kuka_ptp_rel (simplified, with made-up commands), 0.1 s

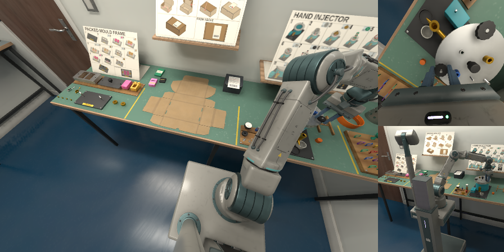R joints 6 48 -58 82 41 73 153, 506 -370 131, 1 0 -100, 65 76 0, 30. Torso joints 464. Base. Camera -10 168 635, 51 14 -85, 26 -97 0

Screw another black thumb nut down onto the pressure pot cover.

PTP_REL {A1 0.01, A2 -0.01, A3 -0.01, A4 0.02, A5 0.02, A6 0.00, A7 0.07}
GRIP(40.4)
